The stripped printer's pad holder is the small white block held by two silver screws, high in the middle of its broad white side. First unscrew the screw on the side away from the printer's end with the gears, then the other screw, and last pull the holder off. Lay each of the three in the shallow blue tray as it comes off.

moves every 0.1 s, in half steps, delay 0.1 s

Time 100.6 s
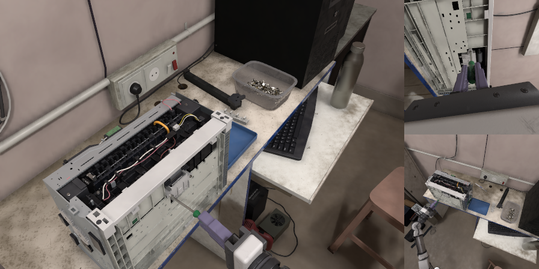C544 R500642343432499574493401492015e622678297

hold
R500500502
R501500504
hold
R501500504
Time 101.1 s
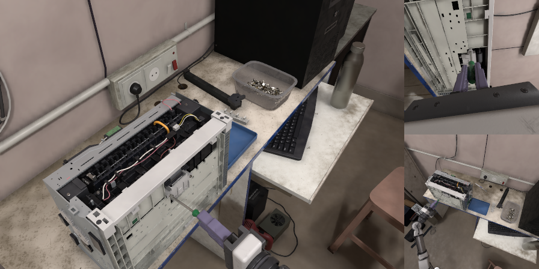C544 R500642343432499573493401492015e623679297

R501502504
R501502506
hold
R496500503
hold
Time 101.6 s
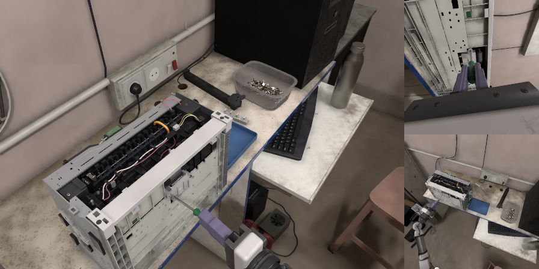C544 R500642344432498573494401492015e623679298

hold
hold
R500500498
R505500493
R514500484
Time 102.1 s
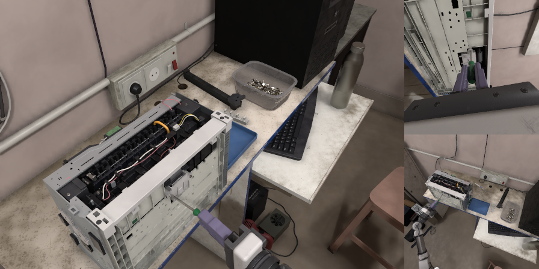C544 R500642343432499574493401492015e623679298

R521500481
R514500488
R504500497
hold
hold
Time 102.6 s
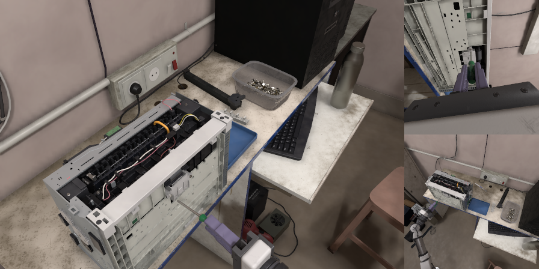C544 R503642340432499574493401492015e626679302

R493500505
R487500510
R484500512
R489500509
R494500503
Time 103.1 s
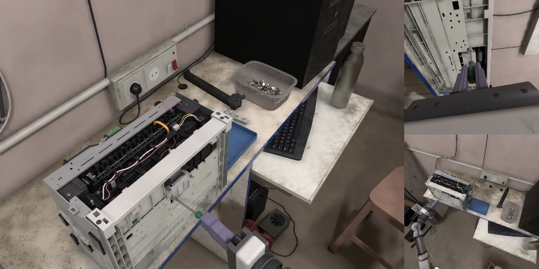C544 R501642342432499574493401492015e623679298

hold
hold
hold
R497500504
R495500505
hold
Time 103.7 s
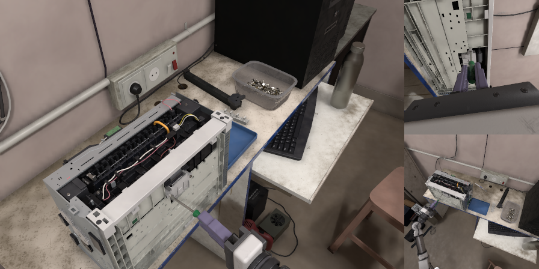C544 R500642343432499574493401492015e623678297

hold
R499500504
hold
R501500506
hold
R503502506
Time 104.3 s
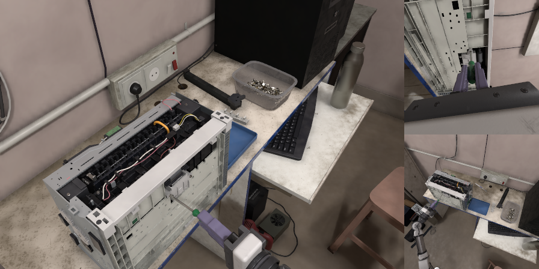C544 R500642343432499573493401492015e623679297

R501502506
R499502506
R495500505
hold
hold
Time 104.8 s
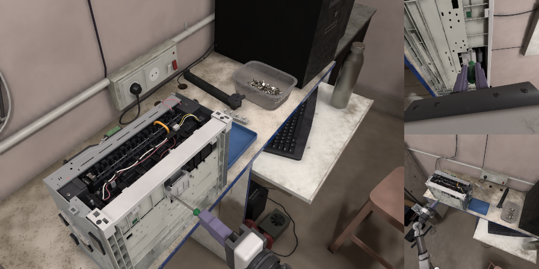C544 R500642343432499574493401492015e623679297

hold
R500502500
R505500493
R514500484
R521500481
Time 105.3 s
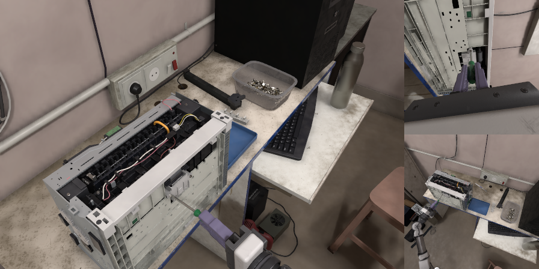C544 R501642342432499574493401492015e624679299

R516500488
hold
hold
hold
R491500505498500502500
R485500508
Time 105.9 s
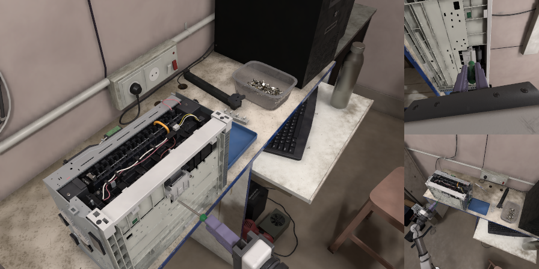C544 R503642340432499574494401492015e625679301

R485500510
R489500509e489498489
R493500505e494498497
Re498500502
hold
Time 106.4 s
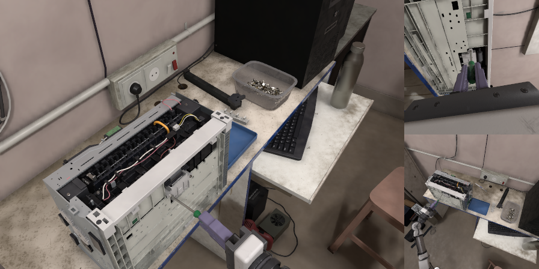C544 R500642343432499574494400493015e623678298

hold
R498500502
R496500503
R496500503
hold
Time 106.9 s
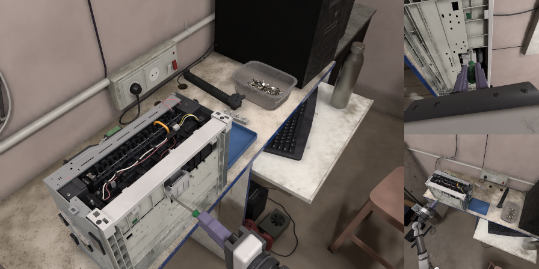C544 R500642343432499574494400493015e622678297

hold
R500500502
R501500504
hold
hold
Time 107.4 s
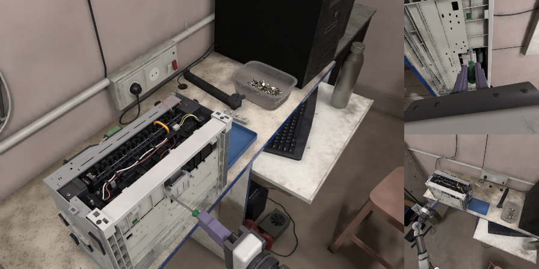C544 R500642343432499573494400493015e623679297

hold
R501500504
hold
hold
R501500504
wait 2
R501500504
R503502506
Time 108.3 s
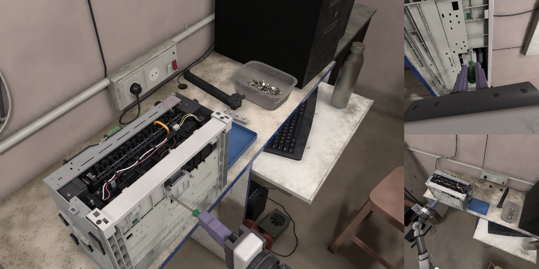C544 R500642343432499573494400493015e623679298

hold
hold
hold
R498500500487504510500
R496500497480504513500
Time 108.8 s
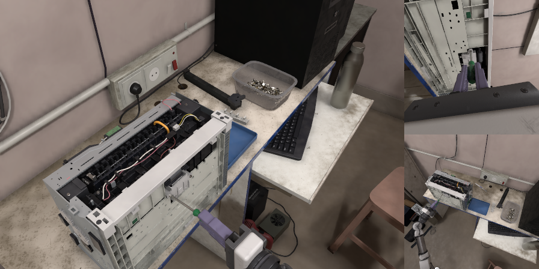C544 R500642343432499573497400496015e623679298

R498498498505502495500
R500500500532500474500
R500500500511500493500
R498500498478500517500
R500498498489500507500
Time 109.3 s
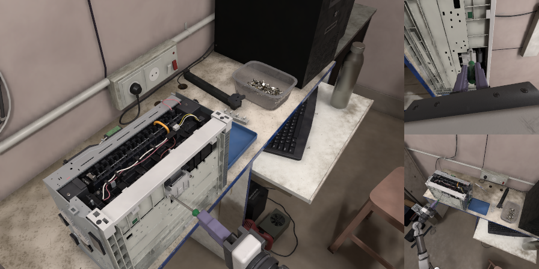C544 R500642343433499574497400496015e622678296

R500500500518500484500
R500500500511500493500e502502512
R500500500486500512500
R500500500487498510500
R500500498502500498500
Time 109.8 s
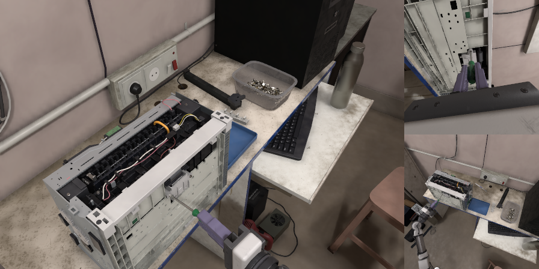C544 R500642343433500574497400497015e622678297

R498500500507500495500
hold
hold
hold
R498500502538498471500
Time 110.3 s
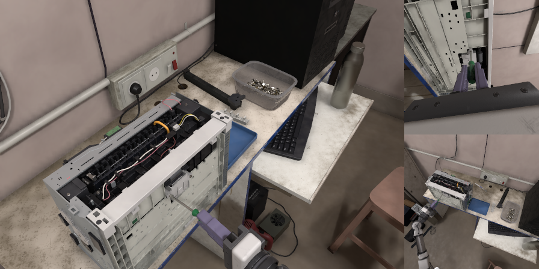C544 R500642343433499574495400494015e622678297

R497498506575498439500
R497498504590498427500
R497498504593498426500
R497498504593500426500
R497498504593500426500
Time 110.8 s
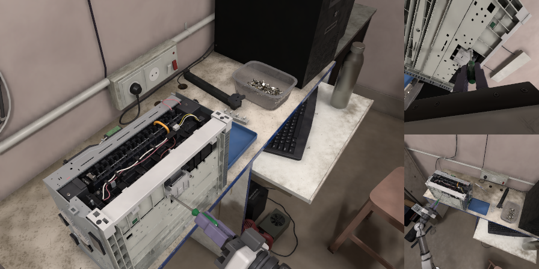C544 R499641343428489569444449434015e626679304

R499498504593500426500
R499498506595498426500e518500531
R497500506595500426500
R497500504594500428500
R497498504594500428500
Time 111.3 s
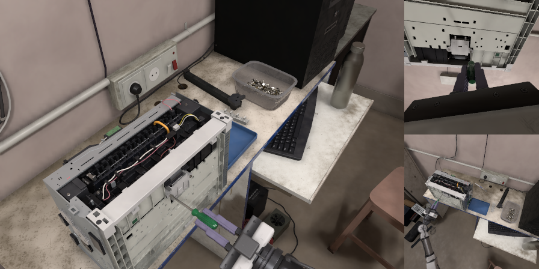C544 R499641343420489558445551434015e631679312

R497498504592500428500
R497498504592500428500e496498499
R497498504592500429500
R497498504592500429500
R496500503594498430500
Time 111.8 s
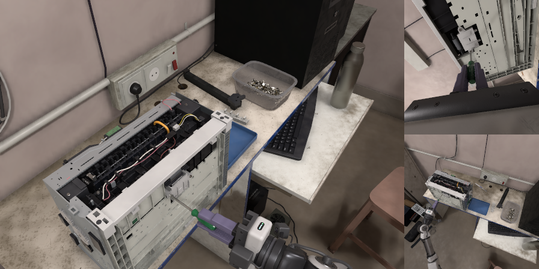C544 R499641343416501554501600500015e630679313

R496498503592498429500
R496498501590498431500
R496498501592496429500e475498428
R496500501594496428500
R496498501594496428500
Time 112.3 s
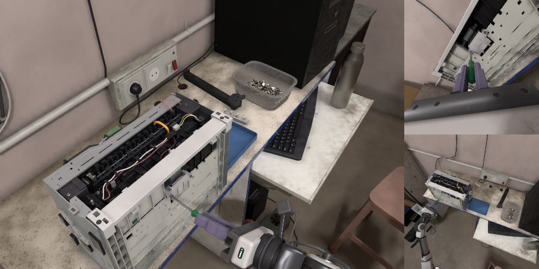C544 R499642343421513560557550565015e624679298

R496500501592496429500
R498498500565496452500e493498495
R503498496529496480500
R507498493
R510498489500498502500
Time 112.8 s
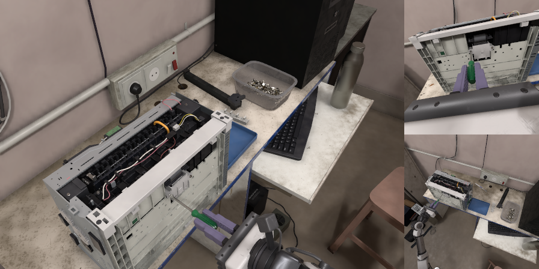C544 R499642343425513565565495576015e622678295

R512496487471500524500
R512496487434500554500
R506500497412500573500
R502500498405500576500e527502570
R504498499403500576500
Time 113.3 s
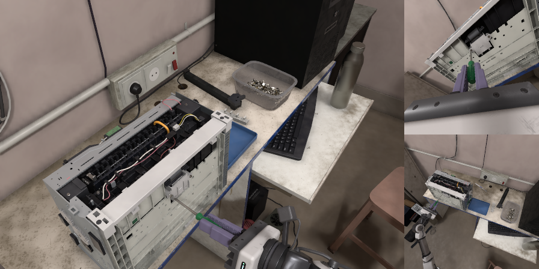C544 R501641340419509557550563560015e628679309

R506498501403502576500
R504500499407502574500e522498535
R504500501408502572500
R504500499410502573500
R504498497409502575500e512500498
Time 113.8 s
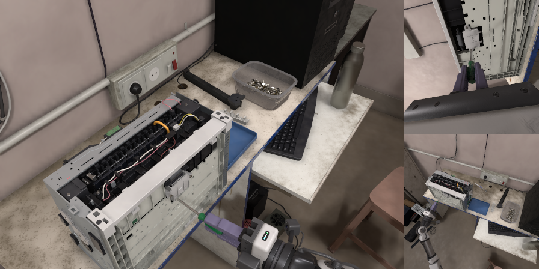C544 R502641340416498554488598486015e634679318

R504500499409502575500
R504500499410500573500
R504500499407500574500
R506500501405500576500
R504500499405500576500e487502488
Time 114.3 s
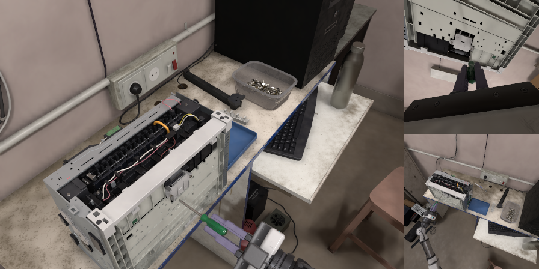C544 R504641340422488561439532428015e634679315

R504500497405502576500
R504502497405502576500
R504502497405502578500
R502500498405500578500
R498500500405500578500
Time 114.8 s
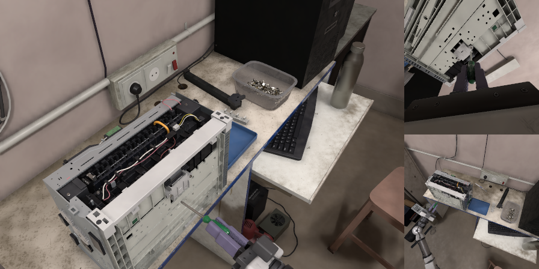C544 R505641339430491571454430446015e629679309

R496502501405500576500
R494502501405502576500
R496500501425500561500
R500500500464500531500
R500500500491500509500
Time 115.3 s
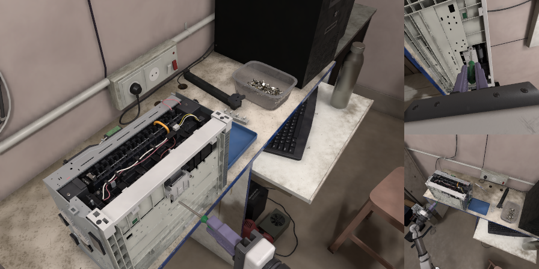C544 R504642340432501574506400506015e626679302

hold
hold
R493500507504500497500
R486500514507500493500
R484500516507500495500
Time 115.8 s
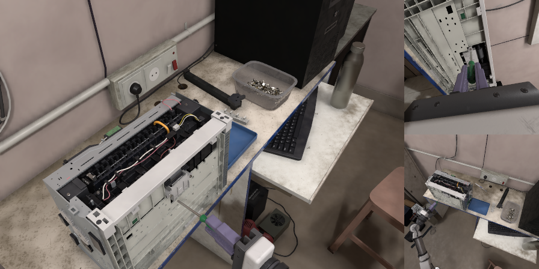C544 R502642341433501574503400504015e624679299

R487500510
R491498505
hold
R500500500
hold
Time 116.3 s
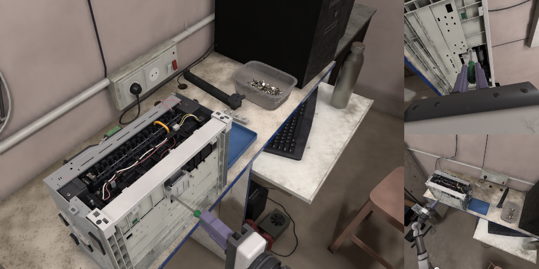C544 R501642343433500574503400503015e623679297

hold
hold
R498502500
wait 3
R500500502
R497500504498500502500
R496500503487500508500
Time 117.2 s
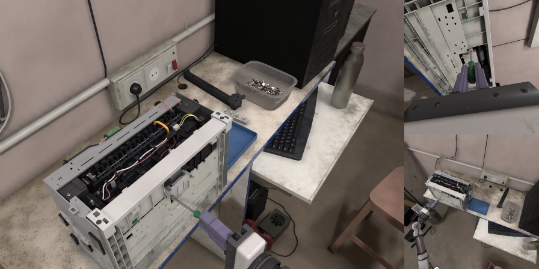C544 R500642343433500574503400503015e623678297

R498498502482500514500e494498497
R500498502507500493500
R500500502532500474500
R500502500511500493500
R498502500477500519500
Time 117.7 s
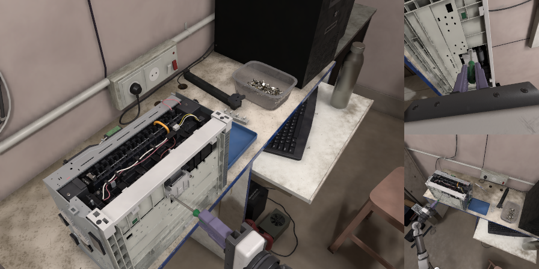C544 R500642343433500574498400497015e622678297

R500500502489500509500
R500500502518500484500
R500500502516500488500
R498500502498500502500
R498500502491500507500
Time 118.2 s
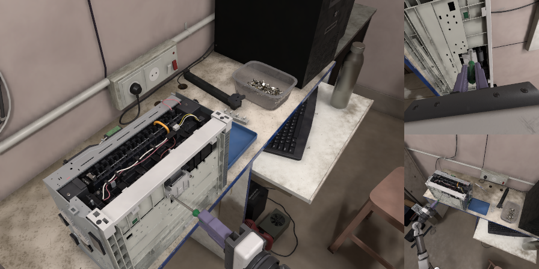C544 R500642343433500574500400500015e622678296

hold
hold
R498500502536500471500
R497500504572500441500e507504521
R497500504588500429500
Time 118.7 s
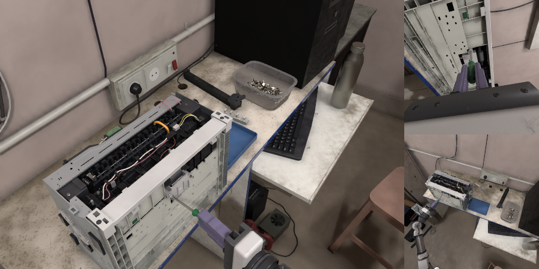C544 R500642343433498574489402487015e623679298

R499500506590500427500
R499498506593500426500
R499498506593500426500
R497500506591502425500
R497500504593502426500e515500526
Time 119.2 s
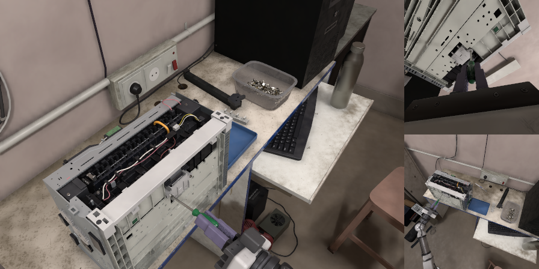C544 R500641343427488567440465428015e628679307

R497500506593502426500
R499500506593500426500
R497500506592500428500e510498517
R497500506592502428500
R497500504592502428500
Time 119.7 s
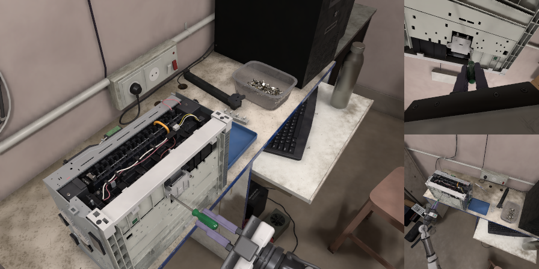C544 R499641343418490557451564440015e632679314

R497500504592502428500
R497500504592502428500e489500492
R497500504592500428500
R497500504592500429500e482502467
R496500503590500429500
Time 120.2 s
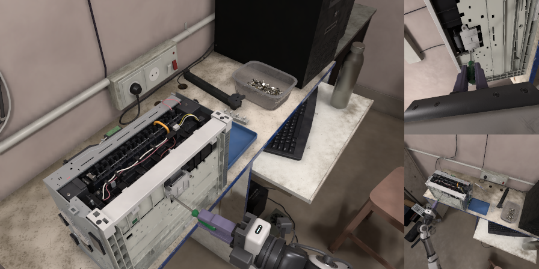C544 R499641343416503554511599512015e629679312

R496498503590498429500
R496500503592498429500
R496500503594496430500e476494438
R496500503594496428500
R496500503592496428500
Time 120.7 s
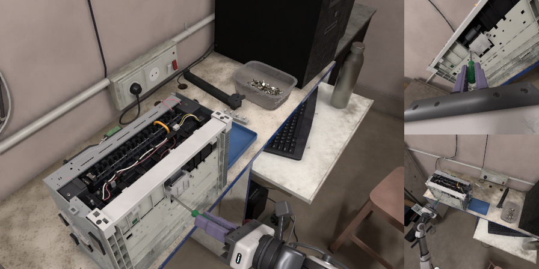C544 R499642343422513561561537570015e623678295

R496500501588496431500e486496484
R500500500561496454500
R503498496527496481500
R507498493
R510498489498500502500
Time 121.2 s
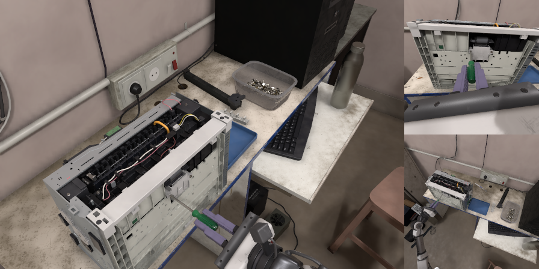C544 R500642343427513567562473573015e622678295

R512498485466500526500
R510498487430500555500
R504500497410502573500
R502500498405502576500
R504498499405502576500e526502574
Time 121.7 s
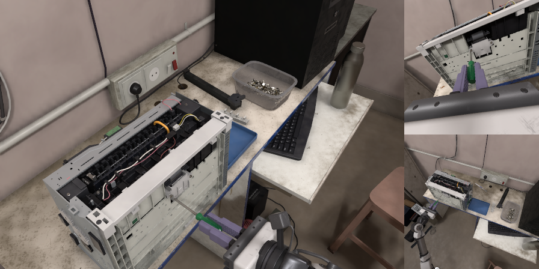C544 R501642341421512561560536571015e627679306

R506498499405502576500e528498564
R506500501407502574500
R504500499409500575500e524498533
R504498499409500575500
R504498499408502572500
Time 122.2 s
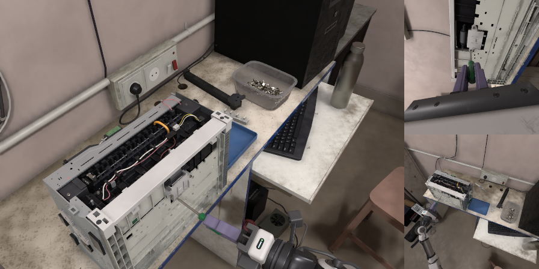C544 R503641340416501554508599510015e634679318

R504500499410500573500
R504500499410500573500e508500489
R504500499410502573500
R504498499408502572500
R504500499407502574500e490500497
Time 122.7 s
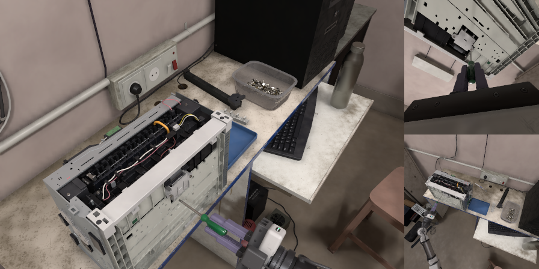C544 R504641340419490558449561439015e635679316

R504502499407500576500
R504502497405500578500e483500490
R504502497405502578500
R502500498405502576500
R500500502405500576500
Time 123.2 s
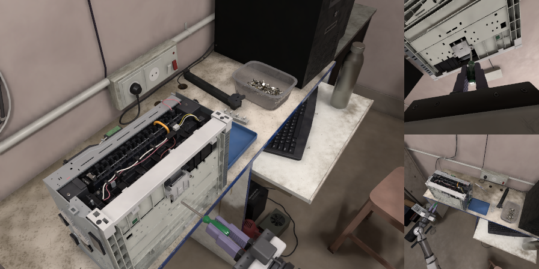C544 R505641339428488569441457431015e630679311

R498502502405500578500
R496502501405502578500
R496502499425500561500
R498500500462500529500
hold
